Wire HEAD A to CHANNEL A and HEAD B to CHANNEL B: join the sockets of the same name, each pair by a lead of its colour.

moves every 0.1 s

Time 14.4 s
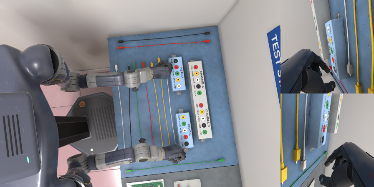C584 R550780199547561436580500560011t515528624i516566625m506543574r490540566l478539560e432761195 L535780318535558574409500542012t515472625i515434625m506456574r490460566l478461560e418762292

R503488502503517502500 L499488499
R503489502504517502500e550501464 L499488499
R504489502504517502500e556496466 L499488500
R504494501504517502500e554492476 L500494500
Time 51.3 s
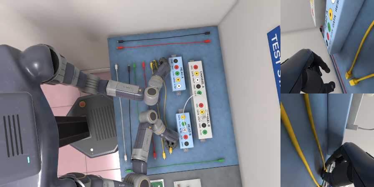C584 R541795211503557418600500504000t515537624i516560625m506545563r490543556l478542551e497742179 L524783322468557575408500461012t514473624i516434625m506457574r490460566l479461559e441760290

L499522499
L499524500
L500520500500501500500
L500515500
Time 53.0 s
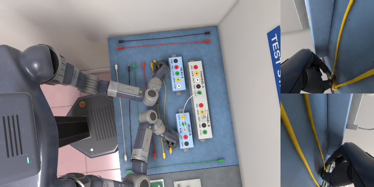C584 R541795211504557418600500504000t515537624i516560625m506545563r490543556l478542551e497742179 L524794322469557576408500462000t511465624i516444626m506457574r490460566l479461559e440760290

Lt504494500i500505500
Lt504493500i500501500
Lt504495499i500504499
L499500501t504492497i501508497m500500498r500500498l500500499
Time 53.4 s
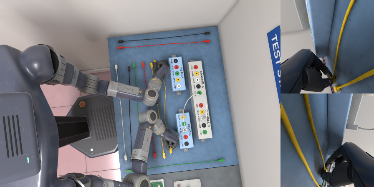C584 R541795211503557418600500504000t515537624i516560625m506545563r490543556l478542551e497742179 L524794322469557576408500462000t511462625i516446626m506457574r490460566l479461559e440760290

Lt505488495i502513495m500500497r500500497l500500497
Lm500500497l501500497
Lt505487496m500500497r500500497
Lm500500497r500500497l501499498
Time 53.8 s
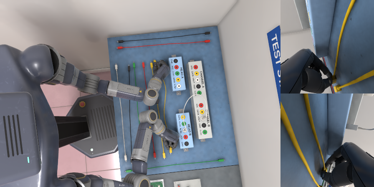C584 R541795211503557418600500504000t515537624i516560625m506545563r490543556l478542551e497742179 L525794322469557576408500462000t512461624i517448625m506457571r490460563l479461556e440760290

Lt504488496m500500497l501499498
Lm500500497r500500497l500500498
Lm500500497r500500497l500500498
L499500500t503491497i501508497r500500498
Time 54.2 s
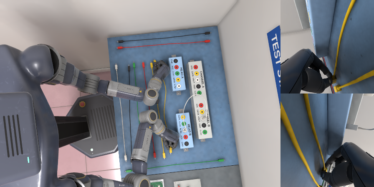C584 R541795211503557418600500504000t515537624i516560625m506545563r490543556l478542551e497742179 L525794322469557576408500462000t512461624i517448625m506456567r491460559l479460553e440760290

Lt501497499i500503499m500500501r500500501l500499500
Lt500501500i500499500l501500501
L499499500t500502500i500498500
Lt501504500i500497500
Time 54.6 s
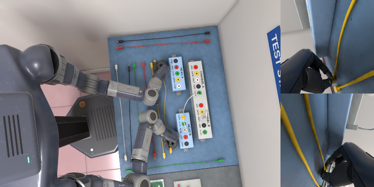C584 R541795211503557418600500504000t515537624i516560625m506545563r490543556l478542551e497742179 L525793322469557576408500462000t511463624i516447625m506456568r491460561l479460554e440760290

L499497500t501505500i500495500
L499494500t503512500i499488500m500500502r500500502l500501502
L499487500t503510500m500501503r500499504l500501504
L499480500t502505500m500501504
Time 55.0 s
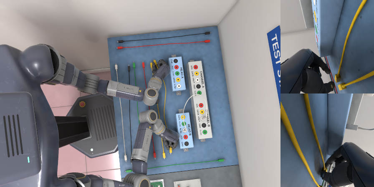C584 R541795211503557418600500504000t515537624i516560625m506545563r490543556l478542551e497742179 L524789322469557576408500462012t514473624i516436625m506457570r491460563l479461557e440760290

L499478500i499497500m500501503r499500503l500500503
L499479500t501499500m500500502
L499487500m500499502
Lr500500501l500500501
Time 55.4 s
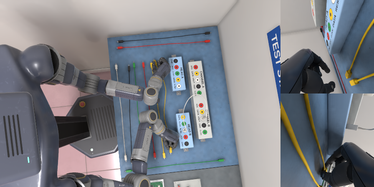C584 R541795211503557418600500504000t515537624i516560625m506545563r490543556l478542551e497742179 L524783322469557576408500462012t515472624i515434625m506457573r490460565l479461559e440760290

hold
hold
L501511500
L501523500
L501524500
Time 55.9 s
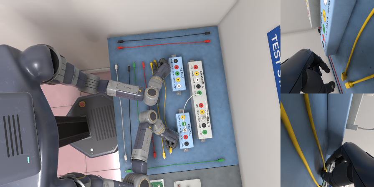C584 R541795211503557418600500504000t515537624i516560625m506545563r490543556l478542551e497742179 L525788322469557576408500462012t515472624i515434625m506457574r490460566l479461560e440760290

L500520500
L500515500500499500500
L499510500
L499505500t501500501
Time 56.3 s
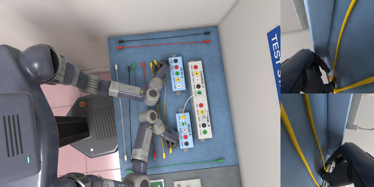C584 R541795211503557418600500504000t515537624i516560625m506545563r490543556l478542551e497742179 L525795322468557576408500461012t514473624i515434625m506457574r490460566l479461560e441760290

L499502500
hold
hold
hold
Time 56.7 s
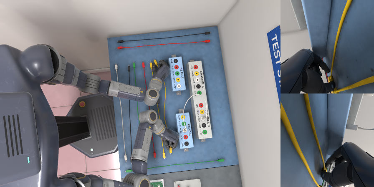C584 R541795211503557418600500504000t515537624i516560625m506545563r490543556l478542551e497742179 L525795322468557576408500461012t515472625i515434625m506457574r490460566l479461560e441760290

Lt500495500i500504500
Lt500494500i500505500
Lt500494500
Lt500494500i500505500
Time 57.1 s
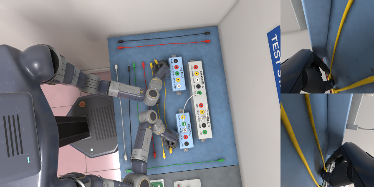C584 R541795211503557418600500504000t515537624i516560625m506545563r490543556l478542551e497742179 L525795322468557576408500461004t515467625i515439625m506456574r490460566l479461560e441760290

Lt500494500i500505500
Lt500494499i501505500
Lt501496499i501503499
Lt501492497i501507497m500500499r500500498l500500499
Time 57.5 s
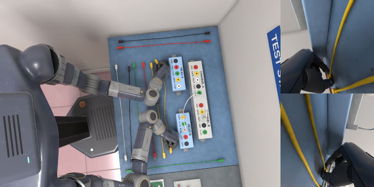C584 R541795211503557418600500504000t515537624i516560625m506545563r490543556l478542551e497742179 L525795322468557576408500461001t515464625i516440626m506456574r490460566l479461560e441760290

Lt502489496i502511496m500500497r500500497l500500497
Lt501488496i502512496l501500497
L499501500t501488496m500500497r500500497
Lm500500497r500500497l501499497
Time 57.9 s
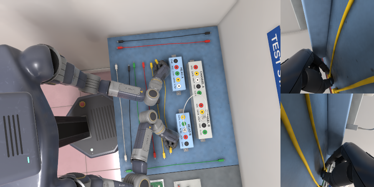C584 R541795211503557418600500504000t515537624i516560625m506545563r490543556l478542551e497742179 L525795322468557576408500461000t515463624i516441625m506456571r490460563l479461557e441760290

L499500500m500500497
Lm500500497r500500497
Lt501490497i501510497m500500497r500499497l500500498
Lm500500497l500500498
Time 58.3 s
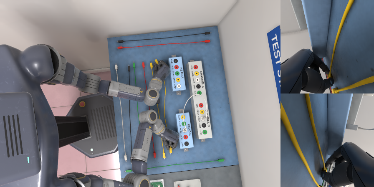C584 R541795211503557418600500504000t515537624i516560625m506545563r490543556l478542551e497742179 L525795322468557576408500461000t515463624i516441626m507456567r490460559l479460553e441760290

Lt502489496i502511496m500500497r500499497l500500498
Lm500500497l500499498
Lr500499498
R499499500501501500500t503511496i502489496 L499500500499500500500t502487496i502513496m500499498
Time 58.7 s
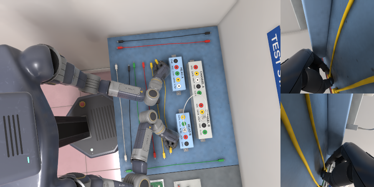C584 R541795211503557418600500504000t515537624i516560625m506545563r490543556l478542551e497742179 L525795322468557576408500461000t515463624i516441625m507456564r490459557l479459551e441760290

R499494500502500500500t503512495i502488496 L499495499498501499500t502486496i502514495r499498499l500499499
R500488501504499500500t502513495i502487495 L499488500498503499500t502486495
R501478504508499500500i502487496 L500481501497505498500i502515495
R502470508512498501500 L500477502496506497500
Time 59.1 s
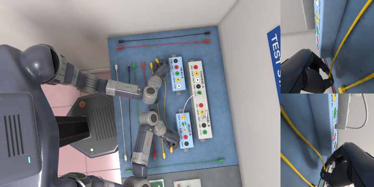C584 R541789213504565424600500505000t516538624i516560625m506545563r490543556l478542551e497741176 L526790322473561575406501466000t515463624i516441626m507455563r490457556l478458551e438761290

R505466515515498501500 L501476503495507496500
R509464522516498501500e509490497 L503476504495507496500
R511466529516497501500e512489504 L504477505495507497500
R512468533516497501500e511491509 L505478506495507497500
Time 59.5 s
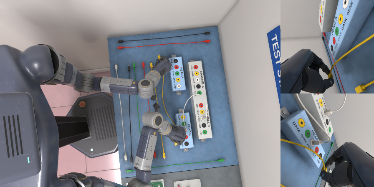C584 R546774224505582443600500509000t516538624i516560625m506545563r490543556l478542551e501737174 L528780324485568572403504476000t515463624i516442626m507455563r490457556l478458551e435761291

R512471535517498501500e510492513 L506479507495507497500
R513474536517497501500e511491514 L507479507495507497500
R514477538517497502500 L507479508494507497500
R514479538517497502500 L508480508494508497500
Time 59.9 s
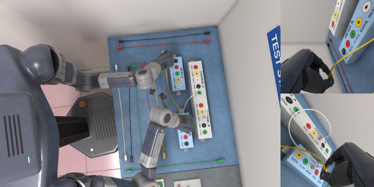C584 R552763242504594466599500513000t516538624i516560625m506545563r490543556l478542551e505733180 L532771327496575567401506487000t515463624i516442626m507455563r490457556l478458551e435761292

R514481539516497502500 L509481508494508498500
R515483540516498502500 L510482509494507498500
R516486540517498502500 L510482510494507498500
R515488540517497502500e505492515 L511483510495507498500
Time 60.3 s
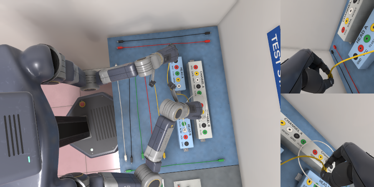C584 R559757261501600490599501517000t516538624i516560625m506545563r490543556l478542551e508730189 L537763331505580559400508498000t515463624i516442626m507455563r490457556l478458551e440760293

R515490541517497502500e505492515 L511484510495507498500
R516493541517497502500e503494517 L512484510494508498500
R516497541517497503500t500512496i502486495e502495518 L512484511494508498500
R516500542517498503500 L513485511494507499500
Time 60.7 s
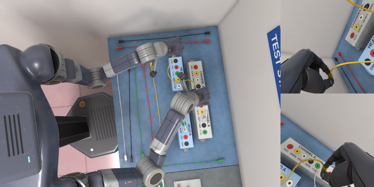C584 R566754281496599516598501522000t516538624i516559625m506545563r490543556l478542551e510726197 L543756336514585551401511508000t515463624i516442626m507455563r490457556l478458551e448758296

R516505541517498503500 L513487512494507499500
R516510540517497503500 L514487512494508499500
R515518536517497503500 L514488512494508499500
R513524530516498503500 L514488512494508499500
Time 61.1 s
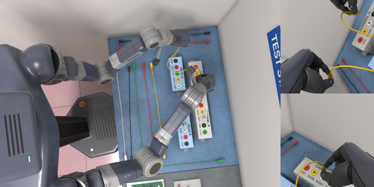C584 R573760300489591540597500526000t516538624i516559625m506545563r490543556l478542551e509726207 L550751341520589541403514519000t515463624i516442626m507455563r490457556l478458551e457753301

R509528520515498503500 L515490512494508499500
R505529511514498502500 L515492512494507500500
R502525503510499501500 L514497512494507500500
R500518499505500501500 L511502510494507499500
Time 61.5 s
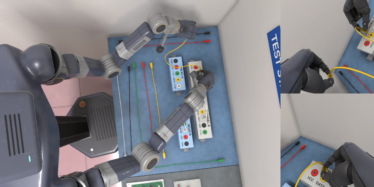C584 R575771306484582554596499528000t516538624i516559625m506545563r490543556l478542551e506729210 L557750347525592530406516529000t515463624i516442626m507455563r490457556l478458551e465747307

R499510498502500500500 L506502505496505499500
R499503498501500500500
hold
hold
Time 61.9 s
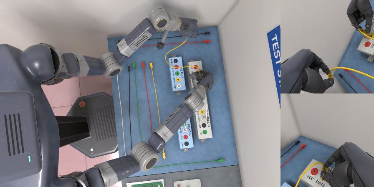C584 R575772305484582556596499528000t516538624i516559625m506545563r490543556l478542551e505730211 L558750347526593527407517531000t515463624i516442626m507455563r490457556l478458551e467746309

hold
hold
L499500499
R498498498
L499499498501500501500
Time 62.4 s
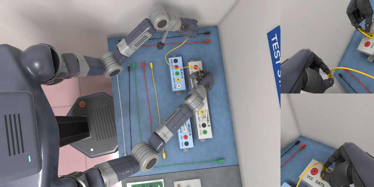C584 R575772305484582556596499528000t516538624i516559625m506545563r490543556l478542551e505730210 L558750347526593527407517531000t515463624i516442626m507455563r490457556l478458551e467746309

hold
L499499498500500500500
hold
R497501499501500498500
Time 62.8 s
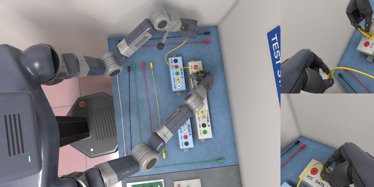C584 R575772305484582556596499528000t516538624i516559625m506545563r490543556l478542551e505730210 L558750347525593527406516531000t515463624i516442626m507455563r490457556l478458551e467746308

R496502499503500495500
R495504499503500495500
R497504499 Lt503486495i502515494
R498505498
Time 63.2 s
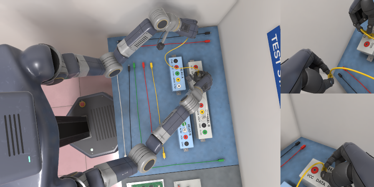C584 R574774305489581558596493528000t516538624i516559625m506545563r490543556l478542551e503733208 L558750347525593527406516531000t515464624i516442625m507455563r490457556l478458551e467746308

R498504499
R498504499
hold
hold
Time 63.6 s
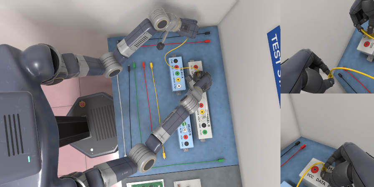C584 R574775305489580558596493528000t516538624i516559625m506545563r490543556l478542551e503734209 L558750347525593527406516531000t516464624i516442625m507455563r490457556l478458551e467746308

R498505498t499516494i503482493l500500501
R498509497t501527488i505472486m500500501r500500501
R497511497t502534483i507466481
R496514497
